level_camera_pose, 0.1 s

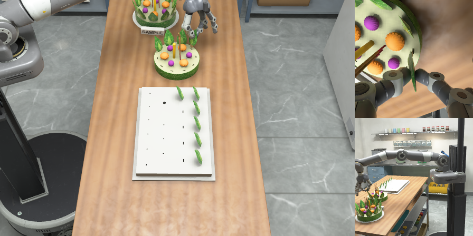R 92 1169 1346, 0 96 -27, 76 17 63, 2, tips 0 -16 175, 30 95 177, 0 10 178, -30 94 176. Base. Camera 1293, 1 80 60, 100 -1 0
R523792587500596473576517563002t500500500i500500500m500500500r500500500 B500500500

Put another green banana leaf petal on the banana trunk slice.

R523794587500596473576517563000t500508497m500489495
